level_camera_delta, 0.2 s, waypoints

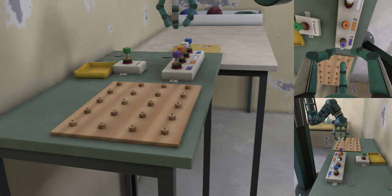R 83 121 990, 0 100 0, 79 0 -61, 44, tips 0 -30 153, 26 15 152, -26 15 152. Base. Camera 292, -1 34 94, 100 4 0

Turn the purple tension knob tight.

done
